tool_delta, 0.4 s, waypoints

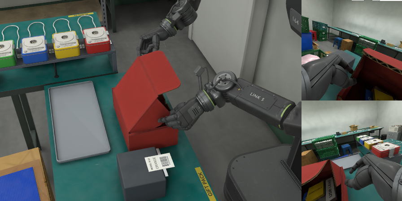R -23 700 1040, -19 64 -74, -97 1 26, 9, tips 12 24 105, 13 55 105, 5 36 61, -8 34 55, -18 33 49. L 28 737 789, -76 57 31, 38 1 92, 1, tips 7 -29 104, 13 -47 106, 6 -38 53, -8 -36 47, -18 -35 43. Base. Camera 852, -1 65 76, 100 1 0

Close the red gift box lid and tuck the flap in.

R539555515532490476500t500500500i500500500m500501500r500500501l500499501 L499502503498499500499t502487497i504519492m500501501r500500500l501501500 B500500500
